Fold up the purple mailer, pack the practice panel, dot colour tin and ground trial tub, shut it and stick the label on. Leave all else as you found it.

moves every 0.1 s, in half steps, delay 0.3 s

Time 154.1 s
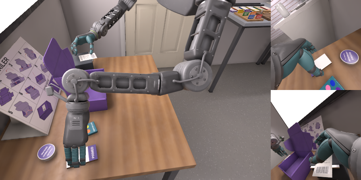C544 R429605428517535408407474473059t515510625i521584626m504584626r488585622e486578557 L453623303492600497481501598079t515500624i521406626m504407625r488406621e544579345

R416500491
R435500495
R469500497
R494502499
hold
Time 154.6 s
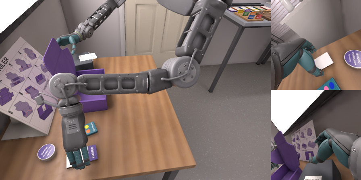C544 R406605426515532407407474476059t515510625i521584626m504584626r488585622e469570548 L454625303500600500470500595079t515500624i521406626m504407625r488406621e535577348

hold
hold
L499518497t500494500i500504500m500505500r500505500
L500536496
L502542497t500494500r500505500e499502502
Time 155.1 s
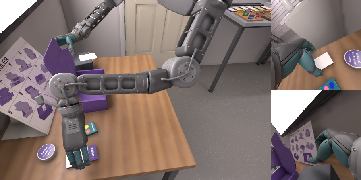C544 R403605426515533407407474476059t515510625i521584626m504584626r488585622e466569547 L454625303500600500470500595079t515500624i521406626m504407625r488406621e535577348

L501538498499500502500t500495500i500504500m500505500r500505500
L499522497t500495500m499505500r500505500
Lt500495500i500504500m499505500r500505500
L501506503502500501500t500495500i501504500m500505500r500505500
R501500503 Lt500495500m500505500r500505500
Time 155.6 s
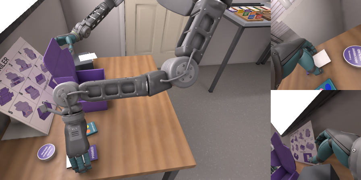C544 R403605425515533407407474476059t515510625i521584626m504584626r488585622e466569547 L454633301500600499470501595065t515492624i520412626m504414625r488414621e535578349

Li500504500r500505500
Lt500496500i500505500m500505500r500505500
Lt500496500m500505500r500505500
Lt500501500r499500500
Li500505500m500505500r500499500
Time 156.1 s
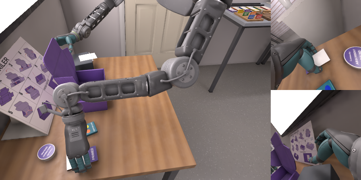C544 R403605425515533407407474476059t515510625i521584626m504584626r488585622e466569547 L454633301499600499469501595056t515488624i521415626m504418625r488420622e535578349

Lm500499500
Li500505500
Li500505500
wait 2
L501492506i500505500
L500474507503502499500
L505440510503508499500t500494500i500501500m500501500r500501500
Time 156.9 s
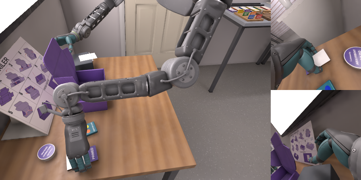C544 R403605425515533407407474476059t515510625i521584626m504584626r488585622e466569547 L454633301499600499469501595055t515489624i521419626m504420625r488420622e535578349

L514416516500516500500t500484499i500506499m500505500r500502500
L524434529500530500500t501475496i500512498m500508499r500503500
L531464545500540500500t500496500i500505500m500504500r500505500
L534482559500544500500t499500501i500503501m500504501r500505500e577500477
L533488565500546500500t499504502i500502501m500503501r500505500
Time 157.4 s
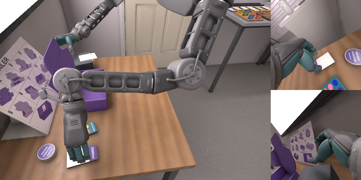C544 R403605426515533407407474476059t515510625i521584626m504584626r488585622e466569547 L455619304499600499478500598041t515480624i521425625m504422625r488422622e539577346

L529488574501546498500i500505500m500504500r500505500
L526488587501546498500t500497500i500506500m500505500r500505500
L524490599500546500500t500496500i500505500m500505500r500505500
L520490604500546500500t500496500i500505500m500505500r500505500
L511492608500544500500t500496500i500506500m500505500r500505500e523496498
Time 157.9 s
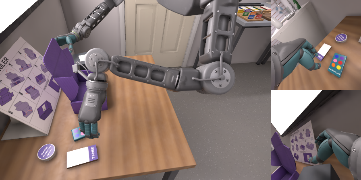C544 R404605426515533407407474476059t515510625i521584626m504584626r488585622e466569547 L464614322500600500521501598028t515474624i521434625m504429625r488429622e559577341

L500494610501540498500t500496500i500506500m500505500r500505500e503502502
L487496612503538499500t500496500i500506500m500505500r500505500
L480498612502536501500t500496500i500506500m500505500r500505500
L479500611500534500500t500496500i500506500m500505500r500505500
L476500607500534500500t500496500i500505500m500505500r500505500
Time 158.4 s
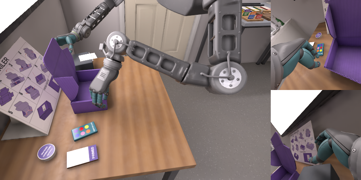C544 R404605426515533407407474476059t515510625i521584626m504584626r488585622e466569547 L467612352500600499558501581014t515468624i521442626m504437625r488437622e567577340

L471500593502538501500t500496500m500505500r500505500
L468502572500542500500t500496500m500505500r500505500e468502506
L465504542500544500500t500496500m500506500r500505500e476490490
L463506515503546499500t500495500r500504500
L462508498503546499500t500496499i500503499m500502499
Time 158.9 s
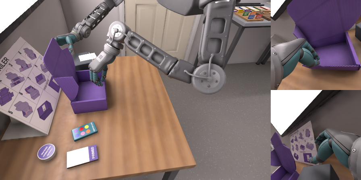C544 R403605426515533407407474476059t515510625i521584626m504584626r488585622e466569547 L461612380499600500583501556001t515463624i521449626m504444626r488444622e559583347

L465504492502542501500t501486495i499508497m501504498
L478502494499526502500
Lt501494498i499504498m500501500
Lt501497499i500503499
L500500500502500501500
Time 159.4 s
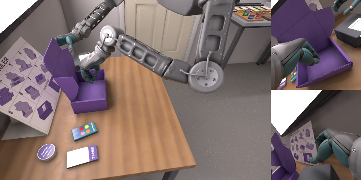C544 R403605426515533407407474476059t515510625i521584626m504584626r488585622e466569547 L451614383500600500598500520000t515458624i521449626m504450625r488449622e554579343

hold
hold
L517496503501484498500t500498499i499502499m500499500r500499500
L534494507499466497500t500509502i500491502m500490502r499489502
L540492508498460499500t500530503i502470503m499471504r499472503
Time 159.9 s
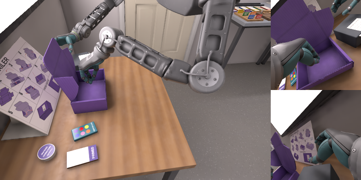C544 R403605426515533407407474476059t515510625i521584626m504584626r488585622e466569547 L451614383499600500598501518000t515458624i522449626m504450625r488449622e554578342

L538492502500460500500t500543500i501460500m500461501r500462501
L536492487501460498500t500536498i499469498m500463498r501464498
L535494470499460497500i498479497
L530498443498462499500t500508499i499490498e522494490
L526502420500466500500
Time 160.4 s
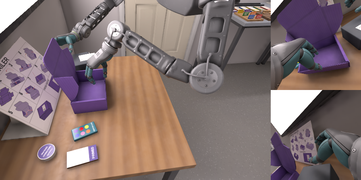C544 R403605426515533407407474476059t515510625i521584626m504584626r488585622e466569547 L459612383500600500588500547058t515490626i523417628m503418628r487418625e557582346

L523500406500470500500
L519502404498470499500
L516504404498470499500
L516504404500470500500e523480479
L510508403500468500500e513484482
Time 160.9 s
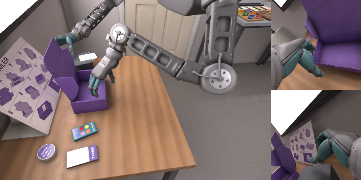C544 R404605426515533407407474476059t515510625i521584626m504584626r488585622e466569547 L467612361500600500566500575086t515504625i521403625m504402625r488402622e565579342

L500514401498466499500e498492492
L489518407500464500500
L480522410500462500500
L478524414498460499500
L478524418498460499500
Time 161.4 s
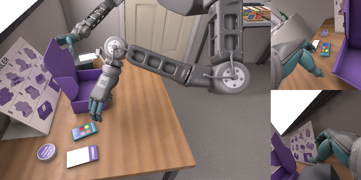C544 R403605426515533407407474476059t515510625i521584626m504584626r488585622e466569547 L468615335500600501539499592086t515504625i521403625m504402625r488402622e567576339

L474524428500460500500
L469526439499460502500
L467526447497460501500
L468526452498460499500
L467524454498460499500
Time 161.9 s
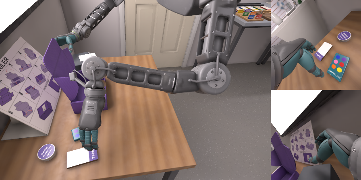C544 R403605426515533407407474476059t515510625i521584626m504584626r488585622e466569547 L462621315501600501506499600086t515504625i521403625m504402625r488402622e557579342

L469522460497464501500
L480514476499478502500
hold
hold
hold
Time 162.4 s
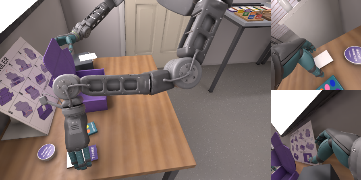C544 R403605426515533407407474476059t515510625i521584626m504584626r488585622e466569547 L454627303501600500471500596086t515504625i521403625m504402625r488402622e537578348

L500510500
L500522500
L502528501498502499500
L502524501
L500514500
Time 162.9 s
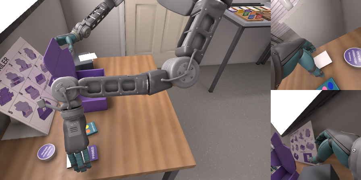C544 R403605426515533407407474476059t515510625i521584626m504584626r488585622e466569547 L454630303500600500470500595086t515504625i521403625m504402625r488402622e535578349

hold
L500502500
hold
hold
hold
Lt500496500i500505500m500505500r500504500
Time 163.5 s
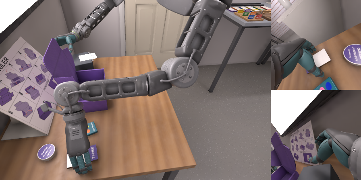C544 R403605426515533407407474476059t515510625i521584626m504584626r488585622e466569547 L454633302501600499471501596086t515504625i521403625m504403625r488402622e535578350

hold
Lt500496500i500505500m500506500r500504500
Lt500496500i500505500m500506501r500504500
Lt500496500i500505500r500504500
Li500505500m500505500r500504500
Lt500497500i500505500m500505500r500504500
Lt500496500i500505500m500505500r500504500
Li500505500m500505500r500504500
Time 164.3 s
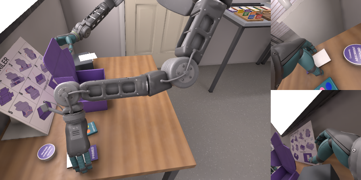C544 R403605426515533407407474476059t515510625i521584626m504584626r488585622e466569547 L454633302501600499471501596073t515497625i521411625m504408625r488408622e535578350

Lt500496500i500505500m500505500r500505500
Lt500496500i500505500m500505500r500505500
Li500505500m500505500r500505500
Lt500496500i500505500m500505500r500505500
Lt500496500i500505500m500505500r500505500
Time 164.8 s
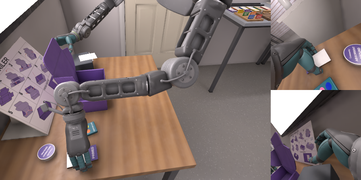C544 R403605426515533407407474476059t515510625i521584626m504584626r488585622e466569547 L454633302501600499471501596062t515493625i521418625m504414625r488415622e535578350

Lt500496500i500505500m500505500r500505500
Lt500501500i500501500m500505500r500505500
Li500499500m500505500r500502500
Lt500498500i500501500m501500500
Lt500487499i500506499m500501500r500501500
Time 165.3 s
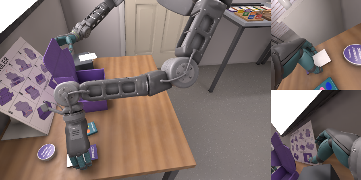C544 R403605426515533407407474476059t515510625i521584626m504584626r488585622e466569547 L454633302501600499471501596053t515490625i521422626m504422625r488423622e535578350

Lt501477497i500512498m500503499r500503499
Lt501472495i500516497m500507498r500505499
hold
Lt501473495i499517497m500509498
hold
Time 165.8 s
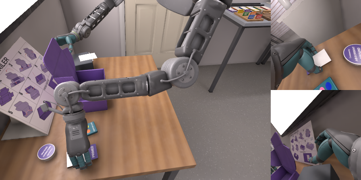C544 R403605426515533407407474476059t515510625i521584626m504584626r488585622e466569547 L454633302501600499471501596051t516489624i521423625m504423625r488424622e535578350

hold
hold
hold
hold
hold
Lt500472495
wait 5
Lt499472495
hold
hold
L502490501e505494491
L502478501
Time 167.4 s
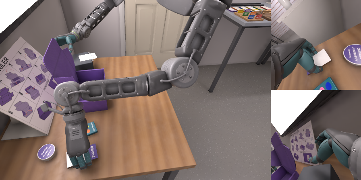C544 R403605426515533407407474476059t515510625i521584626m504584626r488585622e466569547 L454633302501600499471501596049t516488624i521424625m503424625r488425622e535578350

L498468499
L498470499
L500482500
L500494500
hold
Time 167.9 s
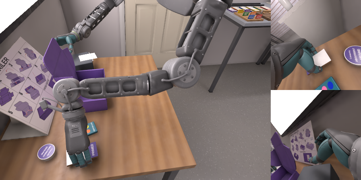C544 R404605426515533407407474476059t515510625i521584626m504584626r488585622e466569547 L454629303501600499471501596049t515488624i521424625m503424625r488424622e535577348

hold
L509464512500514500500
L520434529500528500500
L530446542500538500500
L533472553500544500500
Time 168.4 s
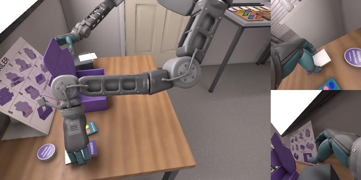C544 R403605426515533407407474476059t515510625i521584626m504584626r488585622e466569547 L454626303501600500472501596049t515488624i521424625m503424625r488424622e538577347

L534484568500548500500
L533484577500550500500e576492479
L529486591503550499500e568490481
L524486602503550499500e554492489
L519490615501548498500e540496496
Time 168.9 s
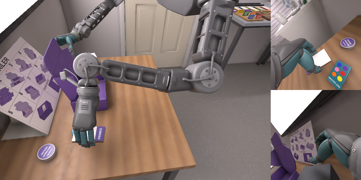C544 R403605426515533407407474476059t515510625i521584626m504584626r488585622e466569547 L461615316500600499506501600049t515488624i521424625m503424625r488424622e554578342

L511492619500546500500e523500500
L498494618500544500500
L486496618501540498500
L478498620503536499500
L473500620502536501500
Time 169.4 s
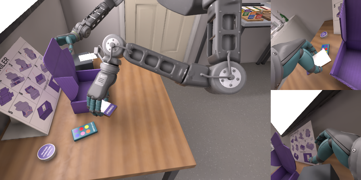C544 R403605426515533407407474476059t515510625i521584626m504584626r488585622e466568547 L467612344500600499550501586049t515488624i521424625m503424625r488424622e567577340

L471502609500540500500
L468504591500544500500e464506513
L464504555502546501500t499472494i500516497
L462504524503548499500
L460506504501550498500
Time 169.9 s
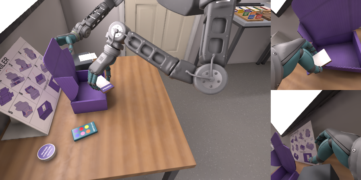C544 R403605426515533407407474476059t515510625i521584626m504584626r488585622e466569547 L462612376500600499578501562049t515488624i521424625m503424625r488424622e559583347

L461506495502546501500
L475502491502528501500
hold
L499500497
hold
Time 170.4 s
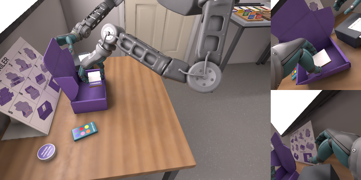C544 R403605426515533407407474476059t515510625i521584626m504584626r488585622e466569547 L452614384500600499598500522049t514488624i521424625m503424625r488424622e553579343

hold
hold
L490530496
L483560497
L487572499500502500500t501472495
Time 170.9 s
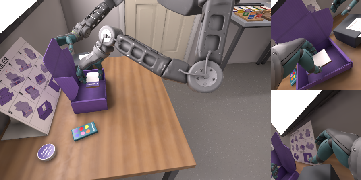C544 R403605426515533407407474476059t515510625i521584626m504584626r488585622e466569547 L451614383500600500598500518049t514488624i521424625m503424625r488424622e553578342

L491568499
L497554498
L498536499
L500518500
hold
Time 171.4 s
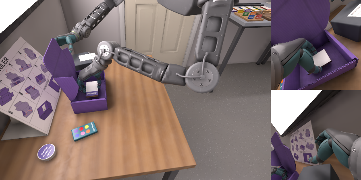C544 R403605426515533407407474476059t515510625i521584626m504584626r488585622e466569547 L448629383501600500599499517049t514488624i521424625m503424625r488424622e553581346

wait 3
L500502500
hold
Lt502472495i500515497
hold
hold
Lt501486499i500508499m500504499r500502500
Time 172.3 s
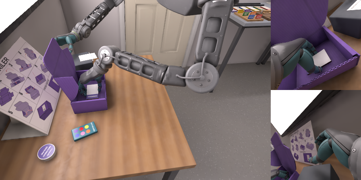C544 R403605426515533407407474476059t515510625i521584626m504584626r488585622e466569547 L448632383500600499599500517049t514488624i521424625m503424625r488424622e554582347

Lt499500500i499500500m499500500r500499500
Lt499502500i500498500m500498500r500498500
Lt499503500i500495500m500495500r500495500
Lt500508500i500487500m501488500r500488500
L500502500t501514500i500479500m501480500r500484500
Lt501509500i500478499m501480500r500486500
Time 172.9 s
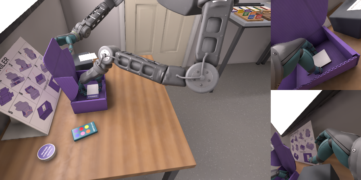C544 R403605426515533407407474476059t515510625i521584626m504584626r488585622e466569547 L448632383500600500599500517054t514492624i521423625m503422625r488422622e554582347

Lt501503500i500484498m501484499
Li500499500m500490499
Li500505501m500495499
Lt500498500m500498500
Lt500489501i500508501m500505501
